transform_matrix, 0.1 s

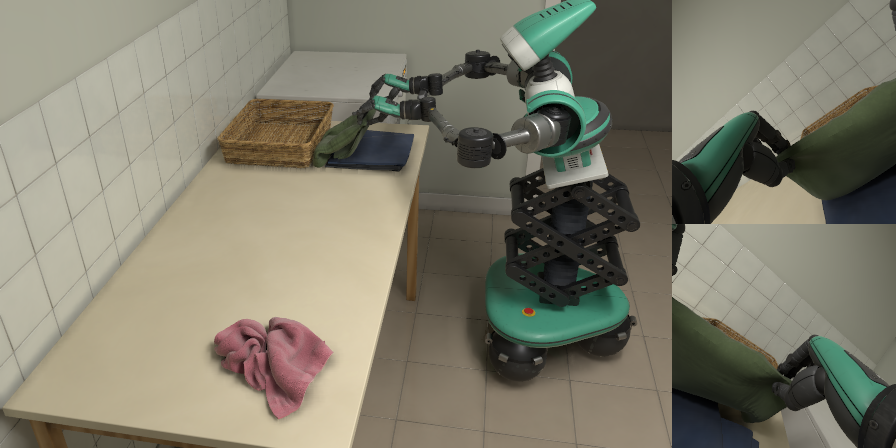R 673 -103 166, 74 -2 -67, 67 -2 74, 5, tips 16 31 123, 22 51 126, 4 50 127, -13 47 122, -28 49 110. L 680 104 171, 75 0 -66, -66 2 -75, 4, tips 15 -30 124, 21 -49 125, 5 -50 127, -13 -49 123, -28 -87 110. Base. Camera 336 2186 1046, 18 -84 -52, -98 -19 -4
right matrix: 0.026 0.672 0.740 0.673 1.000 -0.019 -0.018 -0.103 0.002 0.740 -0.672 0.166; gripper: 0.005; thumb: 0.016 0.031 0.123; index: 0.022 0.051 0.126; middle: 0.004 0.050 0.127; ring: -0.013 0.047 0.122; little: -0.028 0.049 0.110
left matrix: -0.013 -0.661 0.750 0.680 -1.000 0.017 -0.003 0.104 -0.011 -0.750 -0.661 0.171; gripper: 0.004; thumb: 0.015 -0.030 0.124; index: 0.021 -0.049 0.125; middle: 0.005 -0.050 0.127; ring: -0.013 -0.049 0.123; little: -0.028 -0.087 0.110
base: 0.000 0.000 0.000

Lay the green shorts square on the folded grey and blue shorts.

right matrix: 0.026 0.671 0.741 0.660 1.000 -0.018 -0.018 -0.103 0.001 0.741 -0.671 0.159; gripper: 0.000; thumb: 0.021 0.069 0.105; index: 0.018 0.025 0.112; middle: 0.005 0.036 0.118; little: -0.027 0.049 0.110
left matrix: -0.013 -0.661 0.750 0.667 -1.000 0.017 -0.003 0.104 -0.010 -0.750 -0.661 0.163; gripper: 0.000; thumb: 0.020 -0.070 0.105; index: 0.018 -0.026 0.113; middle: 0.005 -0.035 0.118; ring: -0.012 -0.047 0.122; little: -0.027 -0.088 0.109
